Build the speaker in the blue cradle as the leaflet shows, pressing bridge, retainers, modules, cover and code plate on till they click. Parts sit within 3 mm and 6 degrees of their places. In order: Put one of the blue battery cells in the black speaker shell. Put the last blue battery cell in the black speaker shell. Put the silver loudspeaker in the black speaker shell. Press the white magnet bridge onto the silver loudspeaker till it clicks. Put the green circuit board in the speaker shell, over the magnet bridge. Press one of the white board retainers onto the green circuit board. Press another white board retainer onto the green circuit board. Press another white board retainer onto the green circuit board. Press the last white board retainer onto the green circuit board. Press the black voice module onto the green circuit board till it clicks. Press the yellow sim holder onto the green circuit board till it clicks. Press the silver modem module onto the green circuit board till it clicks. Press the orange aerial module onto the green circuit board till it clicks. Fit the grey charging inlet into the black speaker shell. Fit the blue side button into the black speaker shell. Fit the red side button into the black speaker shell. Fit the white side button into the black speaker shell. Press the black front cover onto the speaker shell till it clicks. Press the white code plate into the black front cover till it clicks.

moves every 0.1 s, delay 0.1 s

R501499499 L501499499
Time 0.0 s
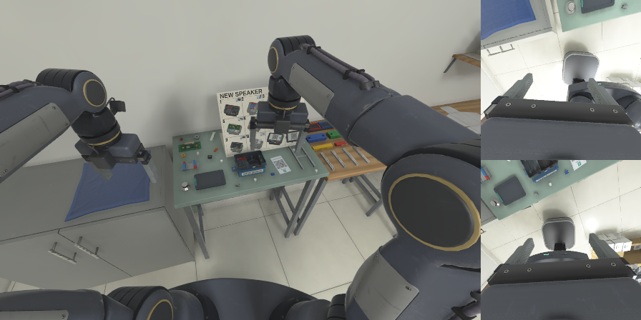C547 R523590348500600500600500493110e546532273 L431596327500600500600500493110e422534249

B503499502
B512496507
B523493515
B534489522
B544486528
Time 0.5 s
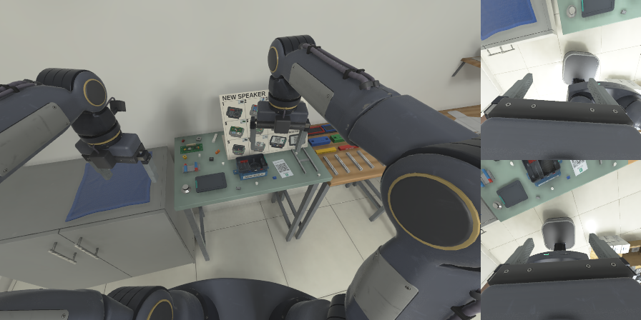C547 R524590348500600500600500493110e546532272 L432596327500600500600500493110e421534249

B553484533
R501501501 L501500501 B558483537
B561482539
B561482540
B561483539
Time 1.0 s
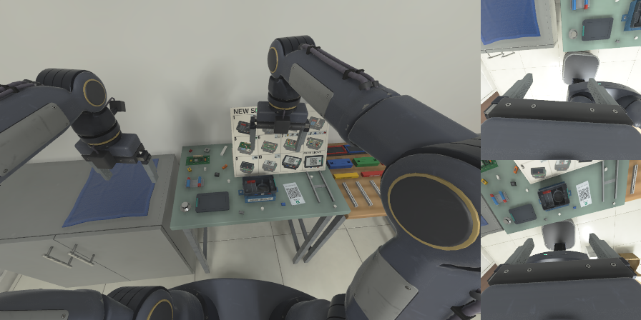C547 R523590348500600500600500493110e545532269 L431596327500600500600500493110e420534247

B557484536
B552484533
B544486528
B534489522
B524493516
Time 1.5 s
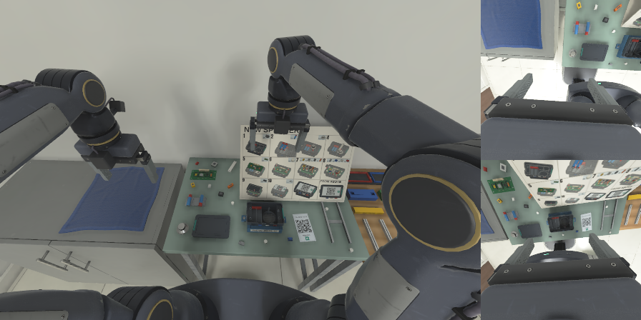C547 R523590347500600500600500493110e545532270 L431596326500600500600500493110e421534247

B512496509
hold
hold
hold
hold
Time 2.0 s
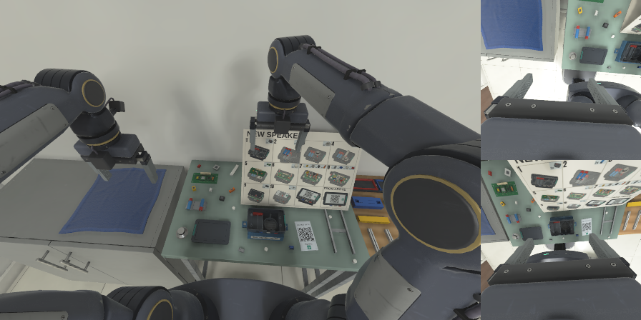C547 R523590348500600500600500493110e547532273 L431596327500600500600500493110e422534249

hold
hold
hold
R506499495500500500460 L506500503500497500460
R514500490500500500460 L513503510500493500460
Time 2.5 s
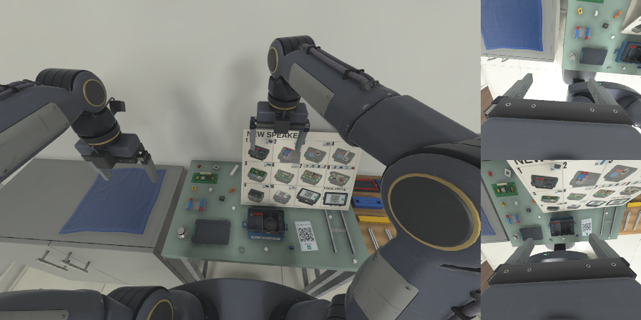C547 R524590348500600500600500493110e546532273 L432596327500600500600500494110e422534249

R526502483500500500460 L523515517500485500460
R536506475 L530529521500475500500
R544514469500500500460 L531542522501464500500
R549522465500500500460 L529551522501456500460
R549529465500500500460 L525556519501453500500
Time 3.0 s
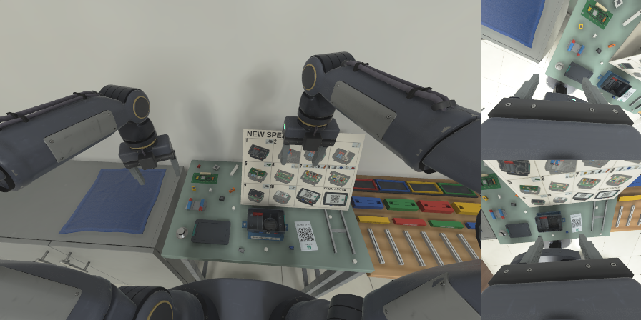C547 R541595336500600500600500493063e560530263 L445611338500600500592500539078e422534263

R547533467500500500467 L522558516501452500500
R544537469 L518559514501452500500
R541540470 L516560512501454500500
R540544471 L513557510501462500500
R538546473 L510551508501471500500
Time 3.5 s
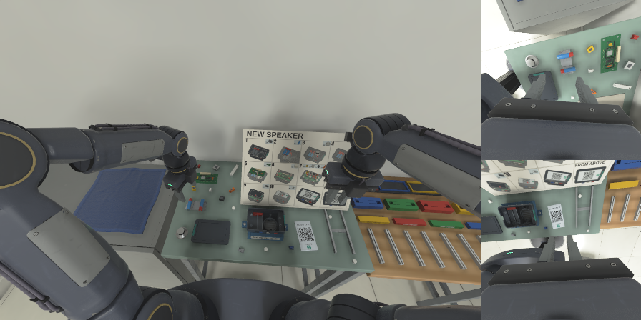C547 R565616319500600500600500493023e582535247 L455643346500600499530501595060e427537287

R535548475 L507540506501483500500
R534551476e501501498 L505530504501492500500
R530552477e488494512 L503519502501497499500
R526552480 L501511501
R523547483 L500506500
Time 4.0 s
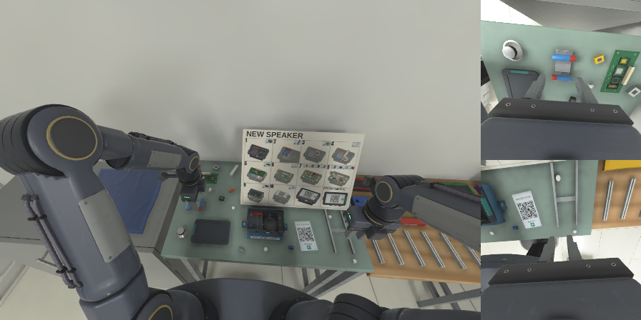C547 R583644306499600500600501493023e584536244 L458661349500600500507500600060e433543302

R519539488 L500504500
R514530491
R510523493
R506515495
R503509497
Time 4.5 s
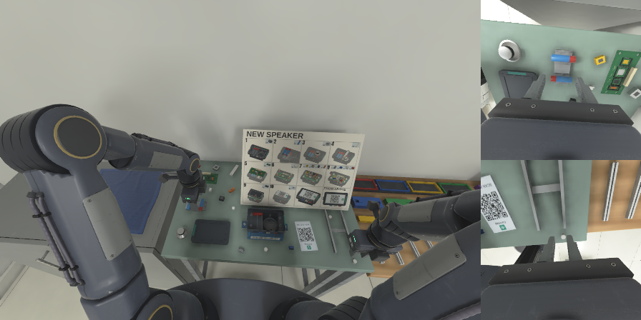C547 R592662300500600500600500493023e572533269 L459662349500600500508500600060e434544304

R501505498
R501503498
hold
hold
hold
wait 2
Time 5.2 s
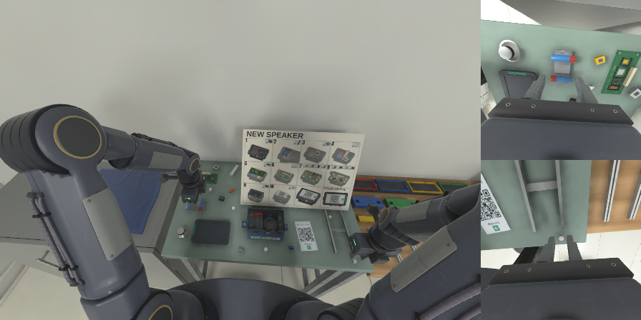C547 R592664300500600500600500493023e573535273 L459662349500600500508500600060e434544304

L499499499
hold
R499499498 L500499498
hold
R500499499
L500500500
L501502500
L503505501
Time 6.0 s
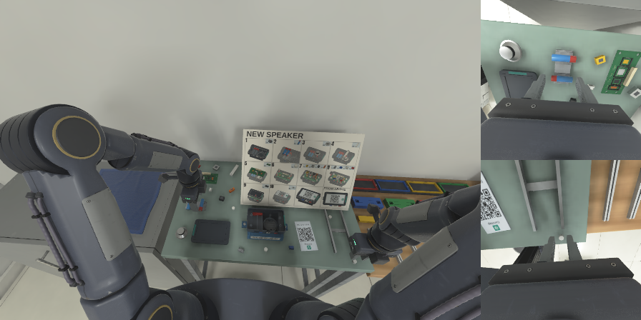C547 R592664300500600500600500493023e573535272 L459662349500600500508500600060e434544303

L504508501
L504511501
L502510500
L500505499
L500502499
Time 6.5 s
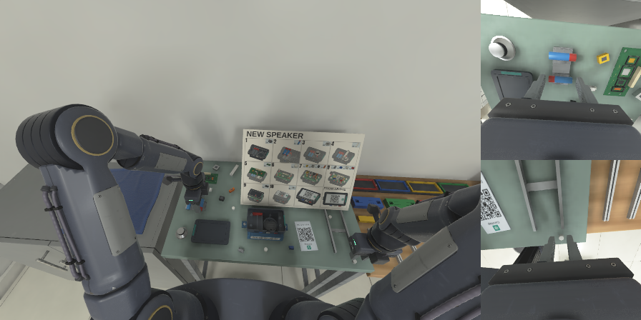C547 R592664300500600500600500493023e573534272 L461667350500600500508500600060e436546307

hold
hold
L499499499500499500478
hold
hold
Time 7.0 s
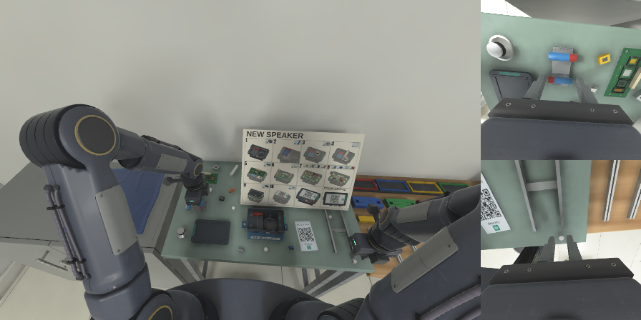C547 R592664300500600500600500493023e573535272 L461667350500600500507500600060e437547308

L500500499
hold
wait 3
L500493499500501500500
L501485498500505500500
L506478497500517500500
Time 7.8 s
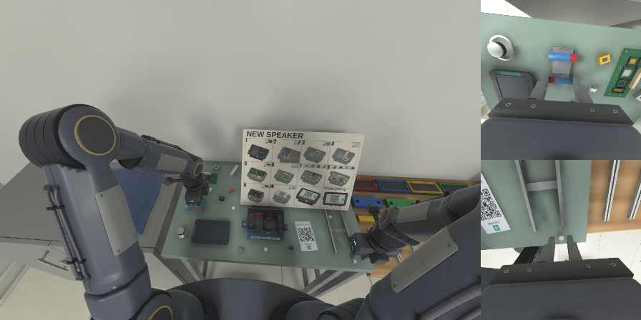C547 R592664300500600500600500493023e573535272 L461666350500600500507500600048e436546307

L512475494500530500500
L519479492500539500500
L524484490500544500500
L525489490500547500500
L525491490500548500500e497503504
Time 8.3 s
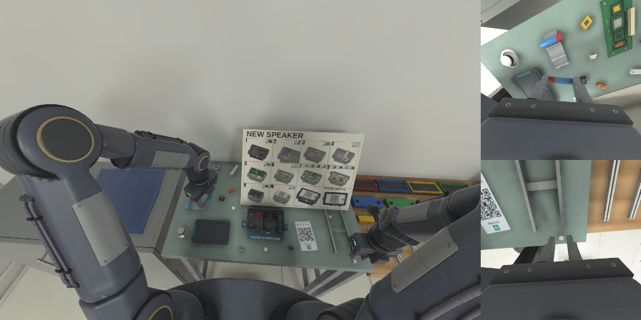C547 R592664300500600500600500493023e573535272 L469655347500600500560500580048e434543301

L523493490500548500500
L522494490500548500500
L522495490500548500500
L522495490499546500500
L523495491500548500500
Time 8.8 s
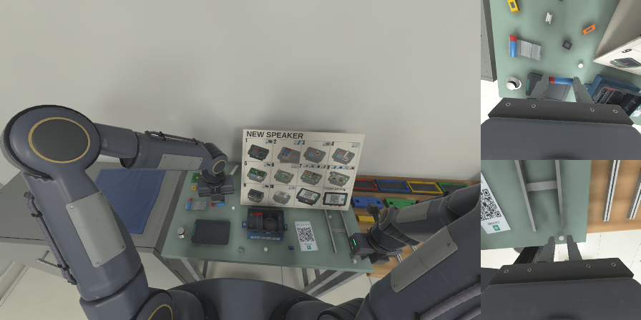C547 R592664300500600500600500493023e573535272 L481652342500600500600500503048e433544303

L522495491500548500500
L522495490500547500500e501509512
L523496490500546500500
L525497490500546500500
L527497489500546500500
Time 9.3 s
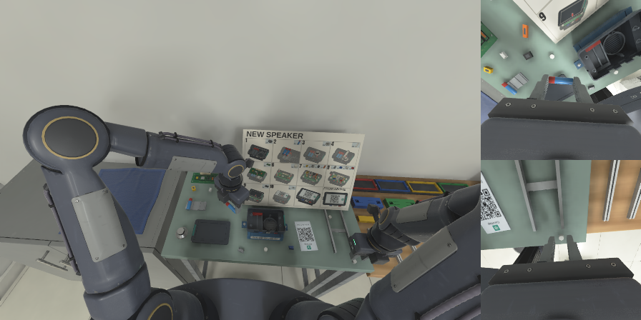C547 R592664300500600500600500493023e573535272 L494650337500600500564500423048e435548309

L527497488500541500500
L526498489500535500500
L525500490500525499500
L522502490500515499500
L515503493500507500500
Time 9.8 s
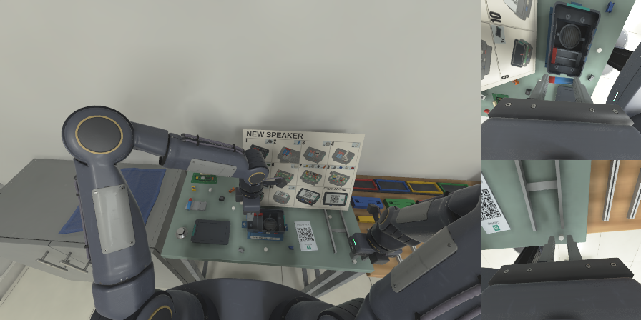C547 R592664300500600500600500493023e573535272 L508649331500600500499500400048e441553316

L509503495
L504503497
L501503499
L499502499
hold
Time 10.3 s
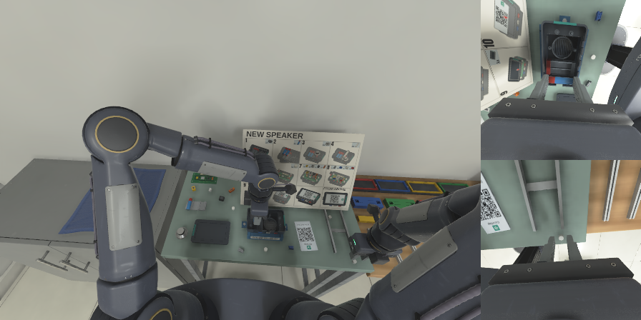C547 R592664300500600500600500493023e573535272 L513651329500600500493500400048e446554318

hold
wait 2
L499503500
L498506500
L499510500e501507507
L499513500
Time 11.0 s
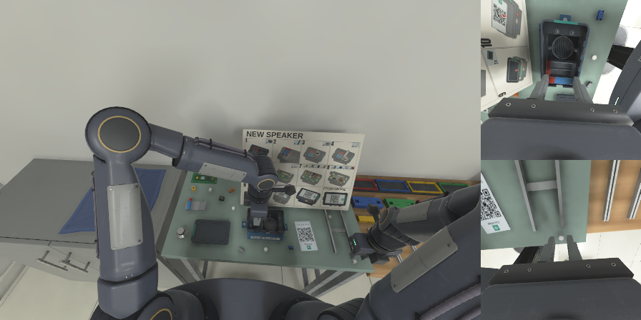C547 R592664300500600500600500493023e573535272 L513652329500600500493500400048e446555319

L499515499
L499514499
L500510499
L500506499
hold
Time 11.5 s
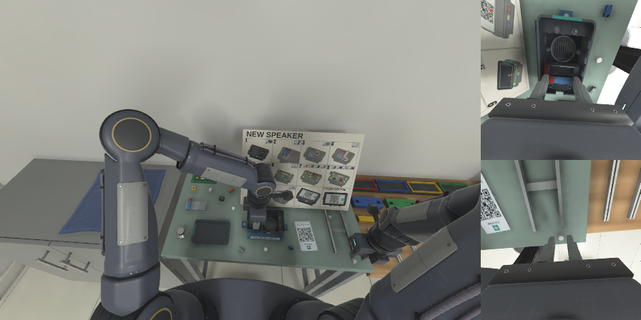C547 R592664300500600500600500493023e573535272 L513660329500600500493500400048e448558322

hold
hold
L499499499500500500510
L499499499500500500505
hold
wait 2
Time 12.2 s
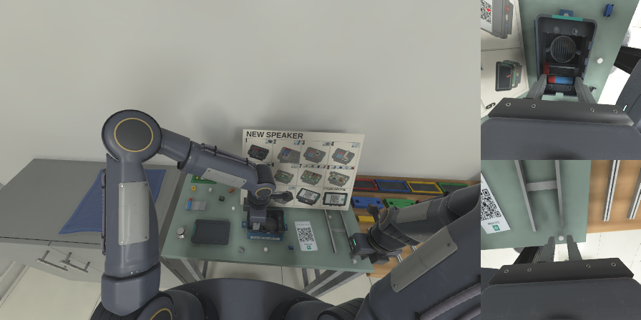C547 R592664300500600500600500493023e573535272 L513660329500600500493500400057e448559322

hold
hold
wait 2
L499497500
L499495500500500500467
L500496499
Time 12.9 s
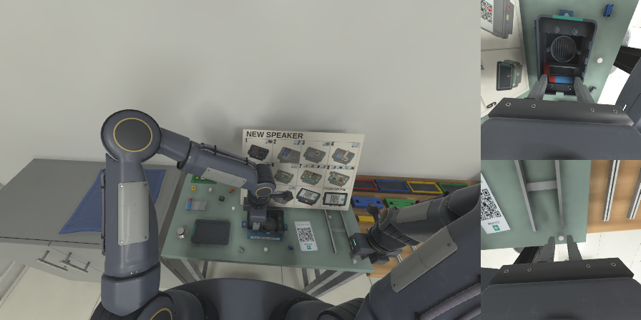C547 R592664300500600500600500493023e573535272 L513660330500600500493500400053e448559322

hold
hold
hold
hold
hold
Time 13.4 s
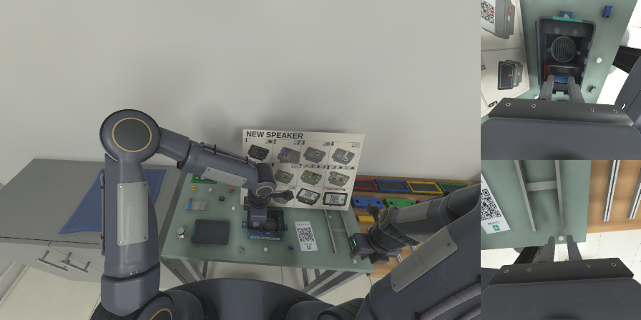C547 R592664300500600500600500493023e573535272 L513659329500600500493500400020e448558322

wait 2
L499502499
L499505499
L499508499
L499510499
L499512499
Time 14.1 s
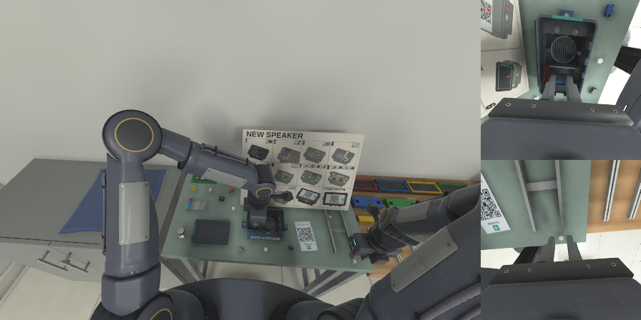C547 R592664300500600500600500493023e573535273 L513661330500600500493500400020e449559322

L499513499
L499514499
hold
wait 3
R500499501
hold
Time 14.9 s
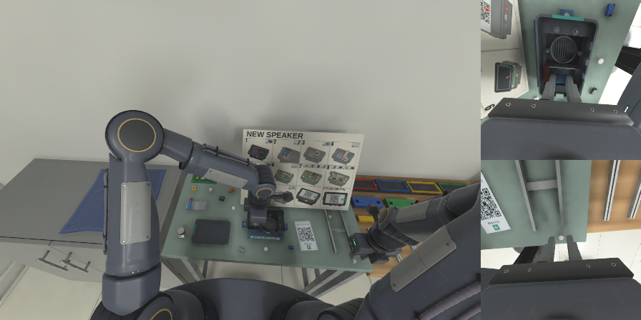C547 R592664300500600500600500493023e573535273 L514661330499600500493500400020e449559323

hold
hold
L499506499
L498498499
L494487501
L486478503500500499540
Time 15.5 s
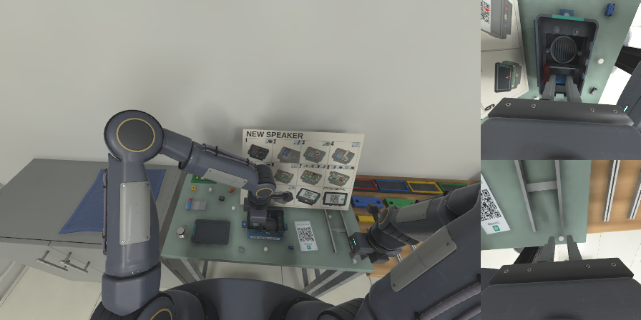C547 R592664300500600500600500493023e573535273 L513661330499600500493500400020e449559322

L468482509
L451493515e458494486
L441500518e454497484
L436502520500501500500e455497481
L433505521e459498480
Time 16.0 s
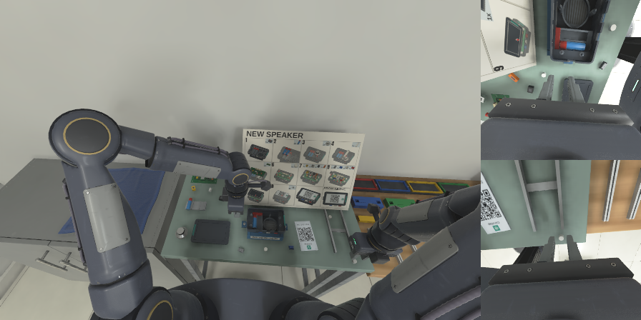C547 R592664300500600500600500493023e573534272 L494655336500600500493500400034e431554315

L436507520e465500481
L443509517e471503485
R500500499 L450510515
L462509512
L473507508
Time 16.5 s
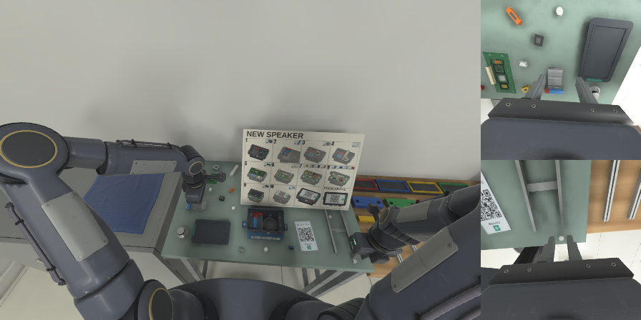C547 R593664300500600500600500493023e573535272 L461659347500600500492500400060e413555305

L482504505
L488503503
L493502502
hold
L499500499
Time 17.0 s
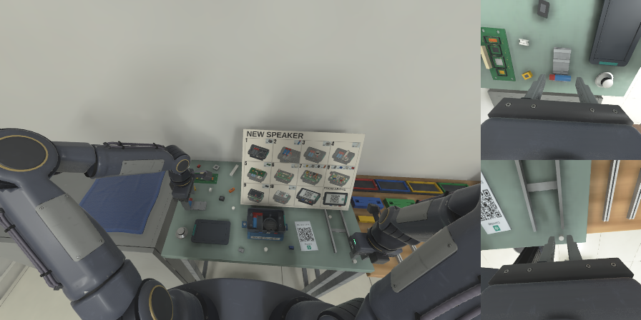C547 R593664300500600500600500493023e573535272 L451662350500600500492500400060e409556304

L500500499
hold
L500500499500501500500
hold
L500499499
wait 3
R500500498
hold
